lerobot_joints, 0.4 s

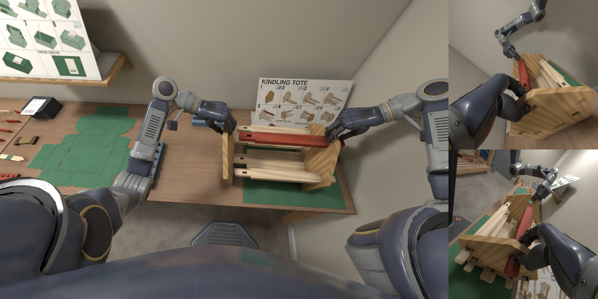R joints 69 66 -66 67 105 -103 -89, 442 -361 1128, 1 16 -99, 4 99 16, 12, tips 16 34 124, 26 61 126, 7 61 125, -10 42 56, -22 42 51. L joints 23 35 -35 90 75 -93 -59, 448 22 1127, 0 -34 -94, 3 94 -34, 12, tips 15 -33 124, 23 -61 125, 8 -60 126, -10 -43 56, -22 -41 51. Torso joints 760. Base. Head 4 60. Camera 99 6 1605, 50 3 -87, 6 -100 0
{"right_j1.pos": 69.4, "right_j2.pos": 65.8, "right_j3.pos": -66.0, "right_j4.pos": 66.6, "right_j5.pos": 105.3, "right_j6.pos": -103.4, "right_j7.pos": -88.6, "right_grip.pos": 12, "right_thumb_x.pos": 15.7, "right_thumb_y.pos": 34.3, "right_thumb_z.pos": 123.8, "right_index_x.pos": 26.0, "right_index_y.pos": 60.7, "right_index_z.pos": 125.5, "right_middle_x.pos": 7.1, "right_middle_y.pos": 61.2, "right_middle_z.pos": 125.4, "right_ring_x.pos": -9.8, "right_ring_y.pos": 42.4, "right_ring_z.pos": 55.8, "right_little_x.pos": -21.7, "right_little_y.pos": 41.5, "right_little_z.pos": 51.2, "left_j1.pos": 22.7, "left_j2.pos": 35.2, "left_j3.pos": -34.9, "left_j4.pos": 89.9, "left_j5.pos": 75.5, "left_j6.pos": -92.5, "left_j7.pos": -58.8, "left_grip.pos": 13, "left_thumb_x.pos": 15.4, "left_thumb_y.pos": -33.2, "left_thumb_z.pos": 123.6, "left_index_x.pos": 22.9, "left_index_y.pos": -60.6, "left_index_z.pos": 125.3, "left_middle_x.pos": 7.7, "left_middle_y.pos": -60.3, "left_middle_z.pos": 125.8, "left_ring_x.pos": -10.0, "left_ring_y.pos": -43.1, "left_ring_z.pos": 56.2, "left_little_x.pos": -21.8, "left_little_y.pos": -41.5, "left_little_z.pos": 50.7, "t1.pos": 760.2, "forward.pos": 0.0, "left.pos": 0.0, "turn_left.pos": 0.0, "pan.pos": 3.5, "tilt.pos": 60.1}

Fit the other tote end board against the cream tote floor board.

{"right_j1.pos": 69.3, "right_j2.pos": 65.3, "right_j3.pos": -66.5, "right_j4.pos": 65.9, "right_j5.pos": 104.4, "right_j6.pos": -103.2, "right_j7.pos": -89.4, "right_grip.pos": 1, "right_thumb_x.pos": 19.2, "right_thumb_y.pos": 63.5, "right_thumb_z.pos": 110.9, "right_index_x.pos": 20.9, "right_index_y.pos": 43.2, "right_index_z.pos": 118.5, "right_middle_x.pos": 5.4, "right_middle_y.pos": 45.4, "right_middle_z.pos": 117.3, "right_ring_x.pos": -9.9, "right_ring_y.pos": 42.6, "right_ring_z.pos": 55.5, "right_little_x.pos": -21.2, "right_little_y.pos": 41.1, "right_little_z.pos": 51.6, "left_j1.pos": 21.6, "left_j2.pos": 35.5, "left_j3.pos": -35.0, "left_j4.pos": 89.8, "left_j5.pos": 75.2, "left_j6.pos": -91.6, "left_j7.pos": -57.2, "left_grip.pos": 0, "left_thumb_x.pos": 17.6, "left_thumb_y.pos": -62.7, "left_thumb_z.pos": 110.1, "left_index_x.pos": 21.3, "left_index_y.pos": -46.3, "left_index_z.pos": 119.4, "left_middle_x.pos": 5.7, "left_middle_y.pos": -44.7, "left_middle_z.pos": 117.8, "left_ring_x.pos": -10.2, "left_ring_y.pos": -42.9, "left_ring_z.pos": 56.0, "left_little_x.pos": -21.4, "left_little_y.pos": -41.5, "left_little_z.pos": 50.6, "t1.pos": 759.9, "forward.pos": 0.0, "left.pos": 0.0, "turn_left.pos": 0.0, "pan.pos": 3.3, "tilt.pos": 60.0}
